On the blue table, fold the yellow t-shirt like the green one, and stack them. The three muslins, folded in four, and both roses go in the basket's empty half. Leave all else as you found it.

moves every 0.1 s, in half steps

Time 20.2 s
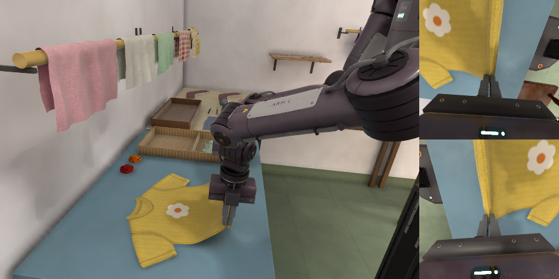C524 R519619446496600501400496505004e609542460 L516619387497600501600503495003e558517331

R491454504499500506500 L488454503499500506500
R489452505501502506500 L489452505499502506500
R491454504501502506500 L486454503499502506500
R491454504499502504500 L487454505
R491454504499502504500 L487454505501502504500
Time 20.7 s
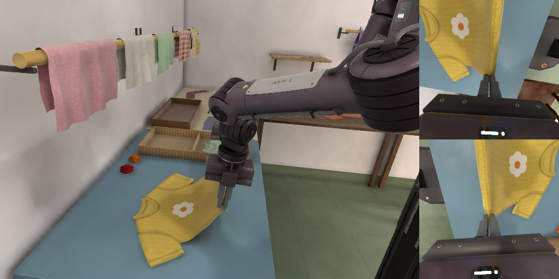C524 R516606447491600501401491507004e611543460 L512606388491600501599509494003e556513328

R491454504501500506500 L489454505499502506500
R491454504501500506500 L488452503499502506500
R493454504499502506500 L491452504501502506500
R495452505499502506500 L493452504501502506500
R501452504501500506500 L497452505499500506500
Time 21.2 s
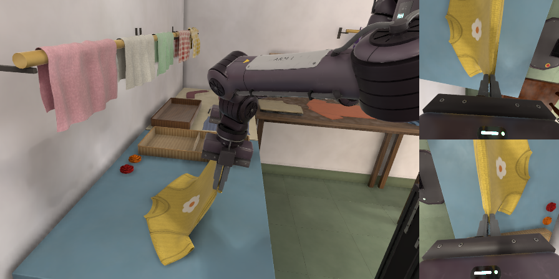C524 R513593449485599501401485508004e611543460 L509593390486599502599514492003e554509325

R505452503501500506500 L503452503499500506500e490478494
R507452504501502504500 L505452503499502506500e486470493
R507452504499502504500 L505450505499502506500e482464494
R507452504499502506500 L505452505e483462496
R507452504501502506500 L503452505501502504500e484460494
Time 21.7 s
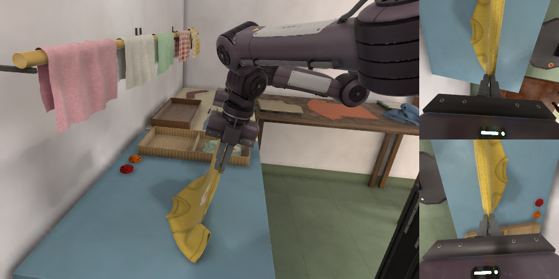C524 R514580449480598501402480509004e614544460 L509580391481598502598519492003e551501322

R507452504501502506500 L503452503501502506500e485460496
R505452505501500506500 L505452503499500506500e486460495
R505452503499500506500 L505450505499500506500e487460497
R509452504499502504500 L507452504501502506500e488458501
R513454503501502504500 L511454503501502504500e489458498
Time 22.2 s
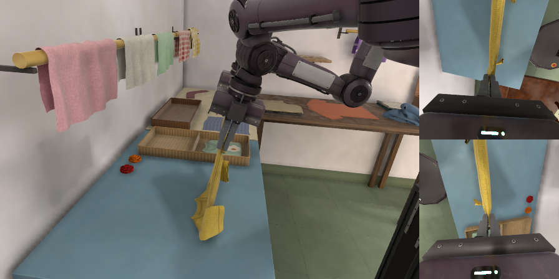C524 R516567450475597502404475510004e614544459 L510567392475597503596525491003e547489320

R519456502501500506500 L515456503499502504500e490458500
R525460500501500504500 L523458501499502504500e493458496
R529460499501502504500 L529460499501500504500e496458493
R531460499501502504500 L529460499501500504500e497458495
R533462500501502504500 L529462499499502504500e497458497
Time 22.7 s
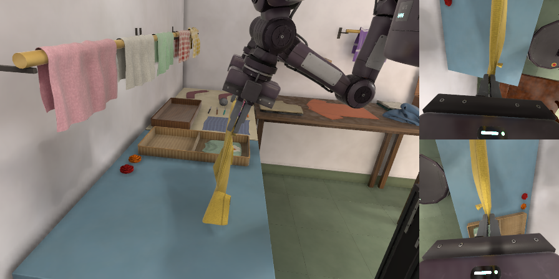C524 R522556450471596503405471510004e618545459 L516556391471596503595529490003e546478318

R533466498499502504500e512502505 L531464499499502504500e498458499
R534472498 L534470498e498462499
R542484496 L542482496e500466500
R548492495 L546492495e500468502
R548498493 L548498495e500470502
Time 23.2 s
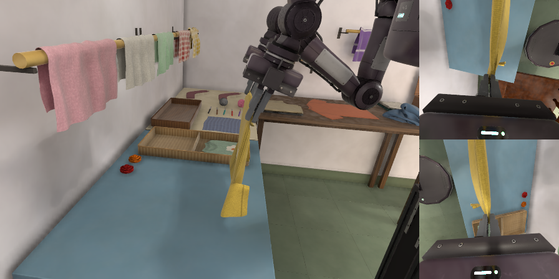C524 R532550449469595503406469511004e625546460 L525550390469595503595531489003e546467318

R546500493 L546500493e502470500
R540506494 L540506494e500476502
R530512497 L532510496e499484504
R520508497 L520506499e499482504
R512504499 L512504499e499490504
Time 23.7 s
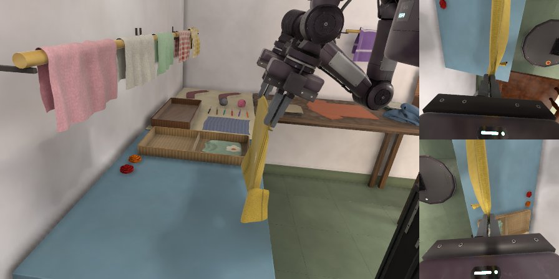C524 R541551448469595503406469511004e634546462 L535551389470595503595531489003e546461319

R506500501 L506500501e500492500
hold
hold
hold
hold
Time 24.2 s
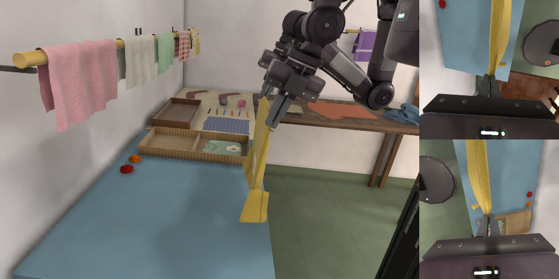C524 R542551448470595503405469511004e634546462 L535552389470595503595530489003e546460319

hold
hold
L502500500500500502500
hold
hold
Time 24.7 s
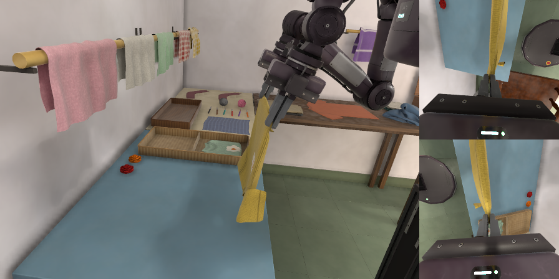C524 R542552448470595503405469511004e634546462 L535552389469595504594531489003e546460319

hold
hold
L502498501
hold
hold
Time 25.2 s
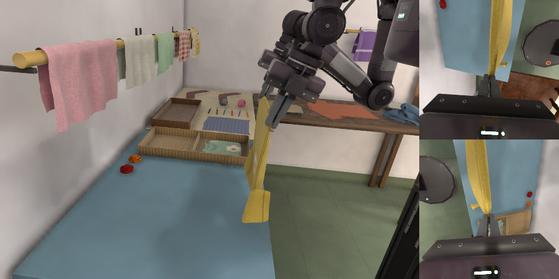C524 R542551448470595503405469511004e634546462 L535552389469595504594531489003e546460319

hold
hold
hold
hold
hold
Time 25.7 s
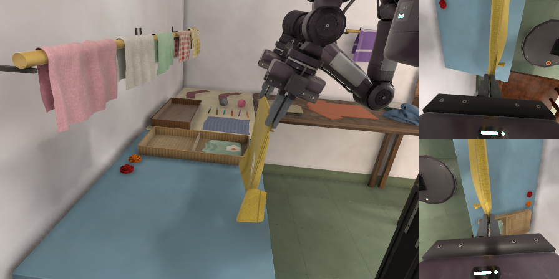C524 R542551448470595503405469511004e634546462 L535552389469595504594531489003e546460319

hold
hold
hold
hold
hold
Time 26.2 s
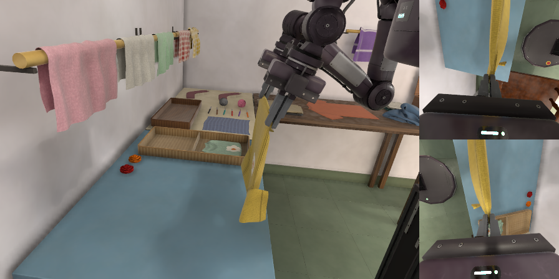C524 R542552448470595503405469511004e634546462 L535552389469595504594531489003e546460319

hold
hold
hold
hold
hold
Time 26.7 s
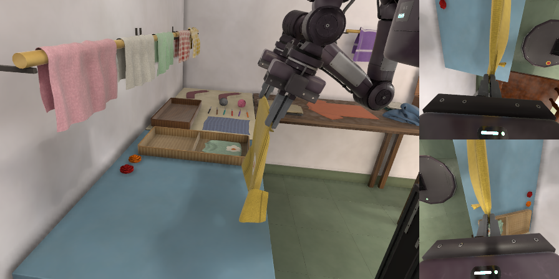C524 R542552448470595503405469511004e634546462 L535552389469595504594531489003e546460319

hold
hold
hold
hold
hold
R508504498 L508504500
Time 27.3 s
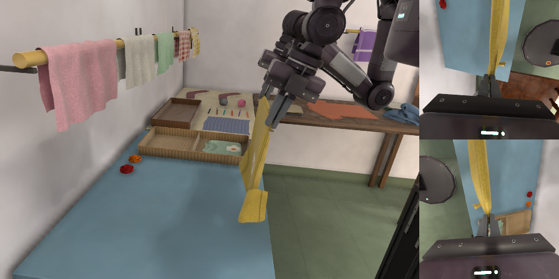C524 R542552448470595503405469511004e634546462 L535552389469595504594531489003e546460319

R512512499 L512510499e498492509
R516518498 L516516498e497488513
R514520499 L514520499e497496511
R499522502 L498522500
R480520503 L482520502
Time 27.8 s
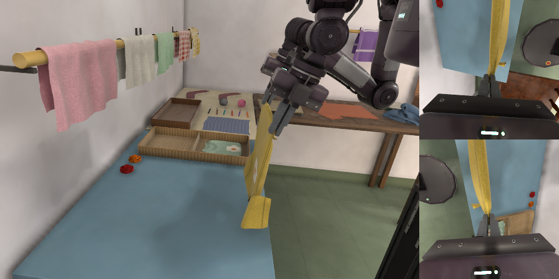C524 R544557447470595503405469511004e639546464 L537557389469595503594531489003e545459321

R472516503 L474518502500500498500
R472516503 L469516501
R474516502500500498500 L472514503500500498500e499518496
R476514504 L476514504e499520496
R476514504500500498500 L476514504500500498500
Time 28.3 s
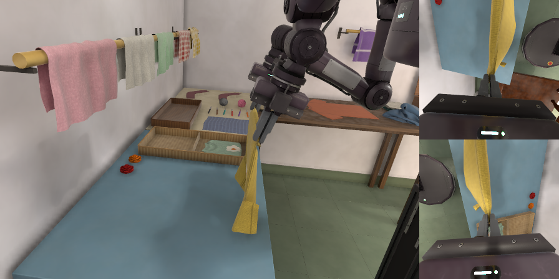C524 R536562448471596503405471511004e633546463 L529562389471596503595529489003e545463321

R474514504500500498500 L474514504
R474516504500500498500 L474516504500500498500
R476520504501500498500 L476520504
R478520503501500498500 L478520503501500498500
R478520503500500498500 L478520503501500498500
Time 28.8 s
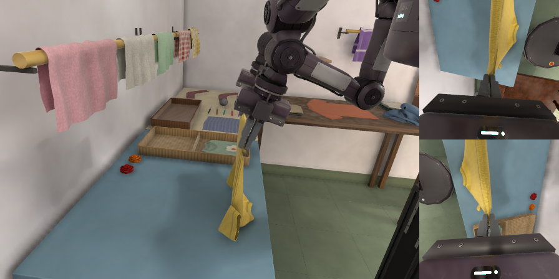C524 R528567449474596504404474511004e626546462 L521567390474596503596526489003e544466322

R478520503 L480522503500500498500
R478522503500500498500 L480522503
R479522505 L478520503500502498500
R478522503500500498500 L478520503
R480522503500500498500 L478520503500500498500
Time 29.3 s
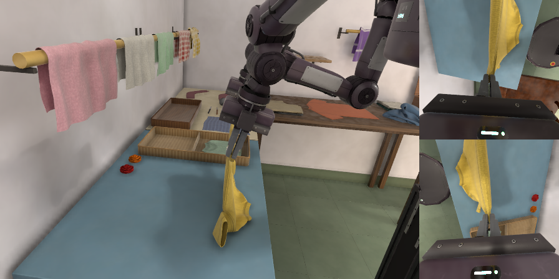C524 R521573450476597503404476511004e621545461 L515573391476597503596524488003e543470325

R478520503500500498500 L478522503
R478522503500500498500 L480522503500500498500
R480522503500500498500 L478522503
R480522503 L478522503500500498500
R480522503500500500500 L482522502e495508520
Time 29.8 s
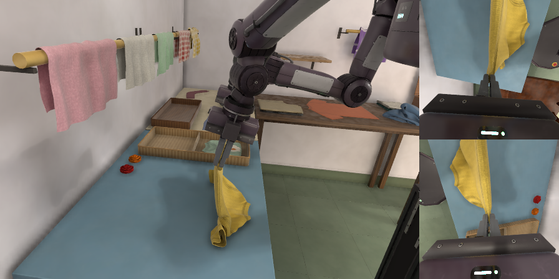C524 R515580450478598503403478511004e615544461 L508580392478598502597522489003e542474329

R481522505500500498500 L480522503
R481522505 L480522503500500498500
R482524502500500498500 L482524502
R480522503 L480522503
R480522503500500498500 L480522503500500498500
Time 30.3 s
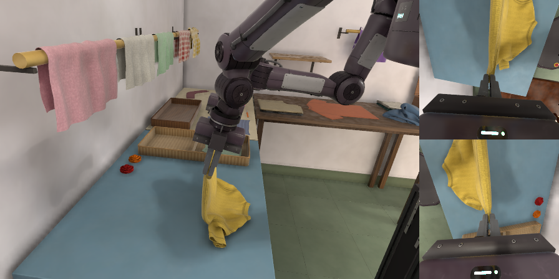C524 R509587451480598502403480511004e609542461 L502587392480598502597520489003e541477334

R480522503 L480522503
R481524505500500498500 L480522503
R481522505 L482522502501500498500
R484518502 L484520502
R488516501500500500500 L486516501
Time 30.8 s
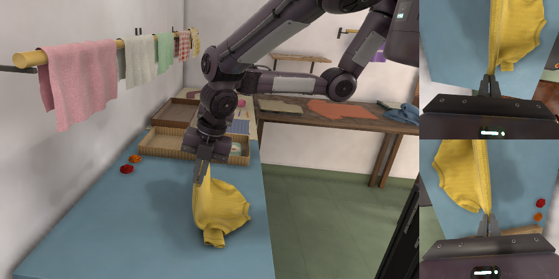C524 R502594452482598502402482511004e603540462 L496594393483598502598518489003e540482339

R492510502 L492510502
R494506501500500500500 L494506501
hold
hold
hold
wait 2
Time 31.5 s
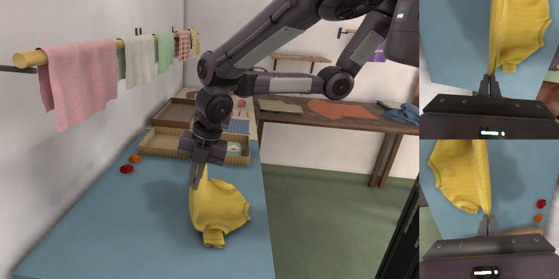C524 R501595452482598502402482511004e601539462 L494596393482598502598518489003e541484341

hold
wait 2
Re491508496 Le498504507
Re491518496 Le497508505
R502496500e491524496 L502496500e498512500
Re489526497 L502494500500500498500e498514499
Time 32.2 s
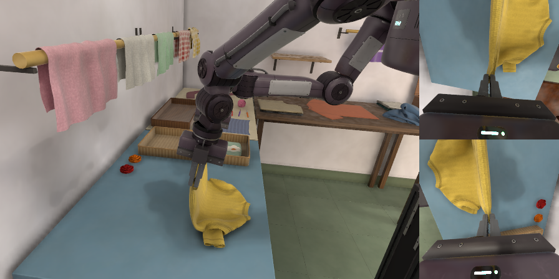C524 R501595452482598502402482511004e601543461 L494596393483598502598518489003e540485340

Re489530497 Le497518497
Re489532497 Le499518496
Re488534495 Le499518496
Re488534495 Le499520496
Re486534495 Le499520496
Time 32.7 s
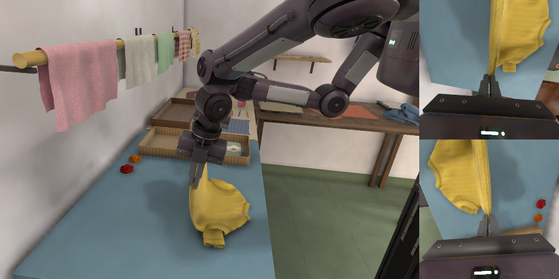C524 R501595452482598502402482511004e600553460 L494595393483599502598517489003e540489337

Re486534495 Le500520498
Re486534495 L502498501e500522498
Re486532495 Le501522498
Re486530495 Le500520498
R502500500e487524497 L504500499e500518500
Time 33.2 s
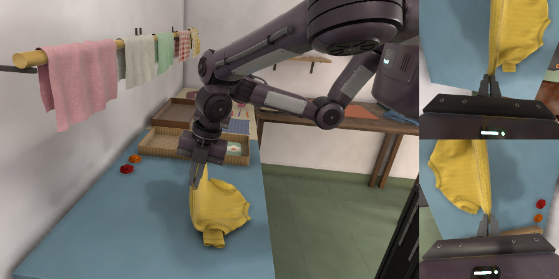C524 R501595452482598502402482511004e598563458 L494595393483599502598517489003e540494335

Re487518499 Le500514502
Re489514498 Le499512504
hold
hold
hold
hold
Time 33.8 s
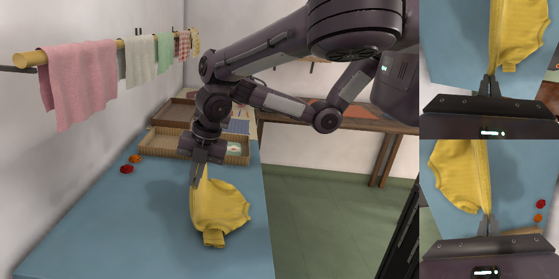C524 R500595452482598502402482511004e597567458 L494595393483599502598517489003e541496334

hold
R504500501
R506500501 L504500499 B501500500
R508500500 L508500498 B502500500
R508498500 L510498498 B503500500
R510498498 L510498500 B505499500
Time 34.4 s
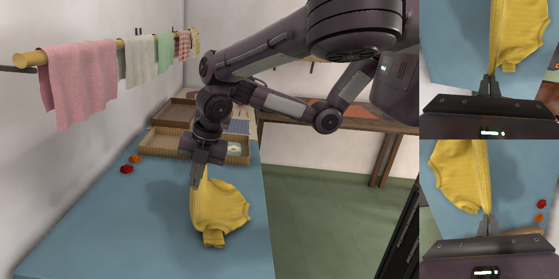C524 R501596452482598502402482511004e597567458 L494596393483599502598517489003e540496333

R514498497 L514498499 B506499500
R516500498 L516500498 B507499500
R520500497 L519498495 B509500500
R521498495 L523498494 B510500500
R521500495 L521500495 B510499500
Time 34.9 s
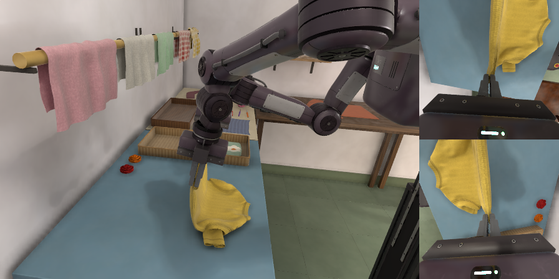C524 R501595452482598502402482511004e597569459 L494595393483599502598517489003e536496332

R525500494 L523500494 B511499500
R528498495 L530498495 B512499500
R530500495 L530498495 B513499500
R530498495 L529498493 B514499500
R532498494500500498500 L531498492 B515499500
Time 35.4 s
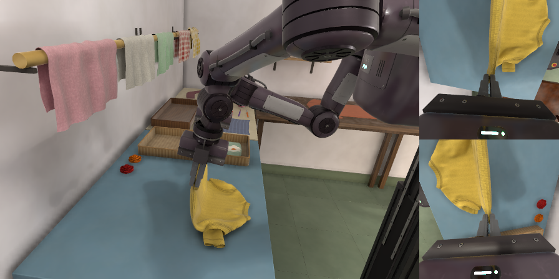C524 R501595452482598502402482511004e596571460 L495595393483599502598517489003e531496329

R531500492 L531500492 B516498500
R533500492 L534500494 B516498500
R534500494 L535498493 B516499500
R535498493 L535498493 B516499500
R535498492 L535498492 B516499500
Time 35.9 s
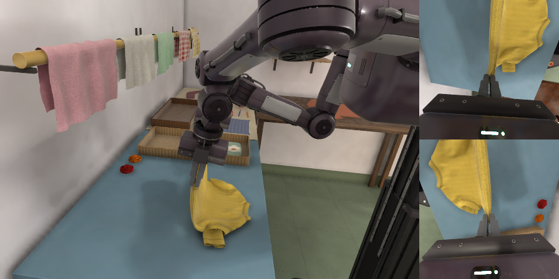C524 R501595452483599502402483511004e595573462 L495595393483599502598517489003e524496327

R535500492 L535500492 B516499500
R535500493 L535500492 B517499500
R535500493 L535498492e503494495 B517498500
R534500494 L534498494 B516498500
R532498494 L534498494 B516499499
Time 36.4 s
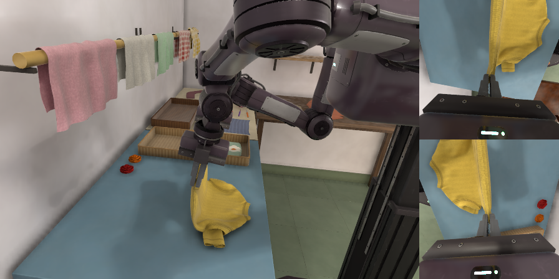C524 R502595452483599502402483511004e594575464 L495595393483599502598517489003e517495326

R530500489 L530500489 B516499499
R525502486 L523504486 B516499500
R522502490 L522506490 B515499501
R522504499 L522502497 B514499501
R525502502 L527498502 B512499500
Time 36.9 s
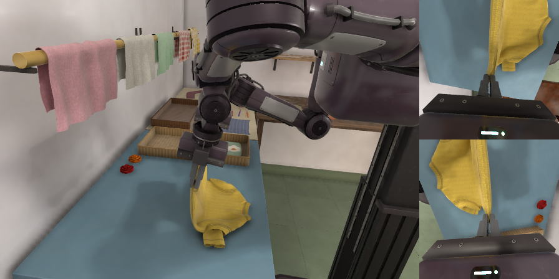C524 R501596451483599502402483511004e592576467 L494596392483599502598517489003e509496325

R531498501 L530496503 B511499499
R532496494 L530496495 B510499500
R526496490 L526498490 B509499500
R518498491 L520500491 B508499500
R514500497 L516500496 B507499500
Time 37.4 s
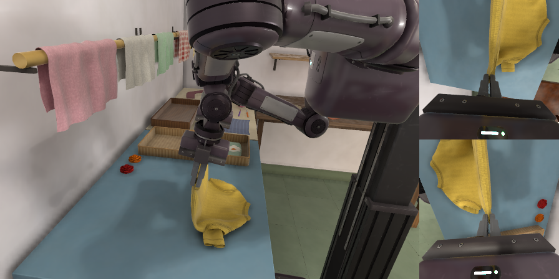C524 R502595452483599502402483511004e593576470 L495596393483599502598517489003e505496325

R513500501 L514498499 B507500500
R513500501 L512498499 B506500500
R510500498 L510498500 B504500500
R508498498
L506498501 B501500500
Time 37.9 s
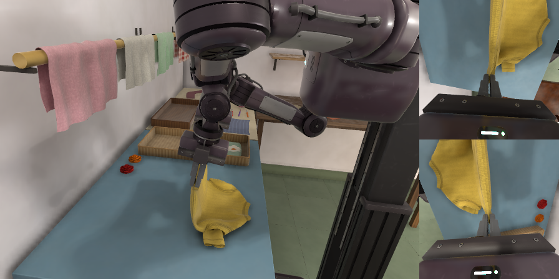C524 R501595452483599502402483511004e592576471 L495596393483599502598517489003e503496325

hold
R502500501
hold
hold
hold
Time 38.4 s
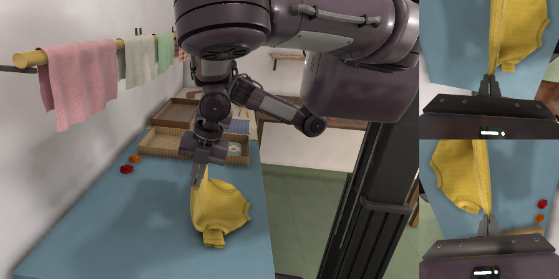C524 R502595452483599502402483511004e592576471 L495596393483599502598517489003e503496325

R496504501 L496504501
R490510502500500498500 L490510502
R481518505 L482518502500500498500
R476522504500500498500 L474522504499500496500
R474524504500500498500 L472524505
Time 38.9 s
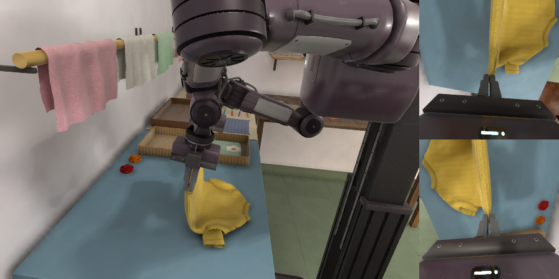C524 R497600452485599501402485511004e589576470 L490600394485599502598515489003e502498326

R474524504500500498500 L474524504500500498500
R474522504500500498500 L476522504500500498500
R476522504499500496500 L474522504500500498500
R474524504 L474524504499500496500
R474524504500500498500 L474524504
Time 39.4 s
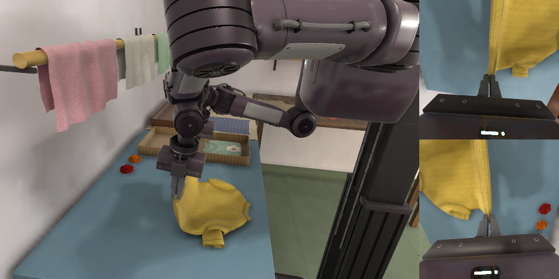C524 R489607453488599501401488511004e582576469 L482607395488599501599512489003e500502330

R475524506501500498500 L474522504500500498500
R475524506501500498500 L476524504500500498500
R474524504500500498500 L474524504500500498500
R476524504499500496500 L474524504501500496500
R476524504499500496500 L476524504e492506525
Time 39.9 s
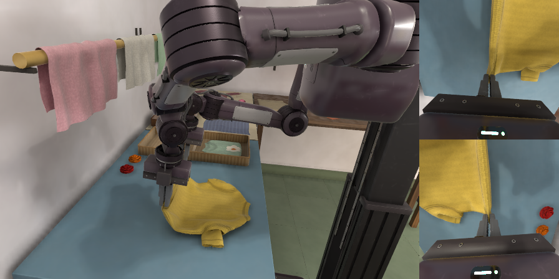C524 R481614455492600501401492511004e575575469 L474614396492600501599509489003e499506334

R474522502500500498500 L476522504499500496500e491508529
R476524504500500498500 L474522504
R477524506499500496500 L476524504499500496500
R474524504499500496500 L476524504
R474524502500500498500 L474524504500502498500
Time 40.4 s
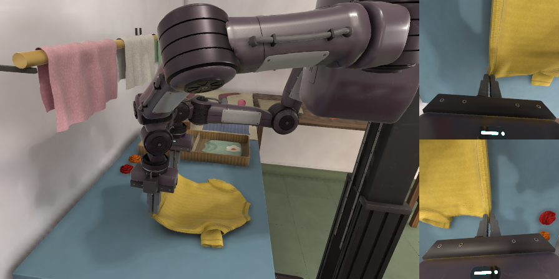C524 R474622455495600501401495511004e567573468 L467621397495600501599505489003e497509340

R476524504500500498500 L476524502499502496500
R476524504500500498500 L476524504499500496500
R474522504500500498500 L474522504
R474522504500500498500 L476524504500500498500
R476524504500500498500 L474524504
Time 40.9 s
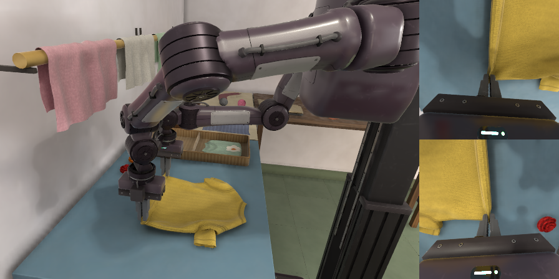C524 R466629456498600500401498511004e558570469 L459629398498600500599502488003e496514348

R476524504500500498500 L476522504500500498500
R478520503500500498500 L478518503500500498500
R483516504 L482516502500500498500
R488510503500500500500 L488512501
R494506501 L494506499
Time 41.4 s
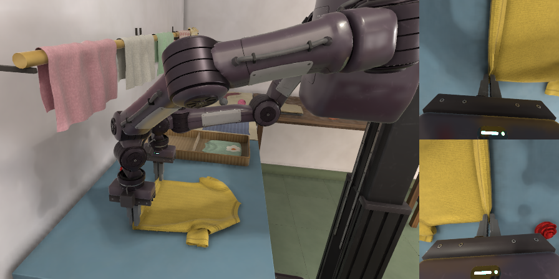C524 R461634457500600500401500511004e551567469 L454634398500600500599500488003e496519355

R498502500500500500500 L500502500
hold
R502498500
hold
R502498500500500500504 L502498500500500500510
L502498500500500500505
R500498502500500500513 L502498500500500500514
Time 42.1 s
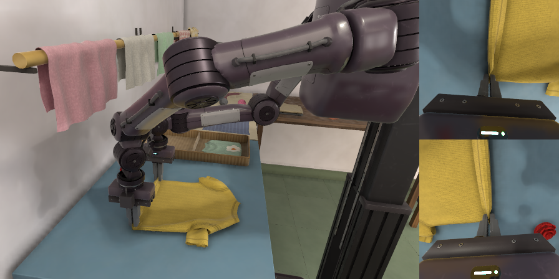C524 R460634457500600500401500511008e550566469 L453634398499600500599501488003e496519356

R500496502 L500496500
R500494500500500500513 L500494500500500500526
R500494500 L500494502
R500494502500500500511 L500494500500500500527
R499488502 L498488500
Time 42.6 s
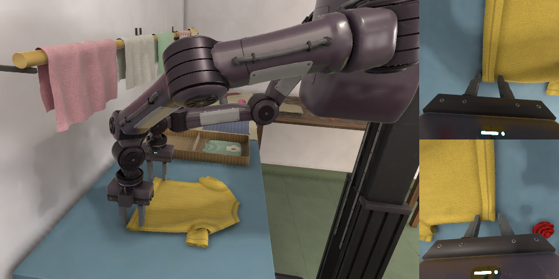C524 R460633457500600500401500511039e549566469 L452633398500600500599500488039e496519356

R494480501500500500510 L496480501500500500510
R494476501 L496476501
R496476501 L496476501
R498476500501500504500 L499476502501500504500
R502476501500500508500 L502476501501500506500
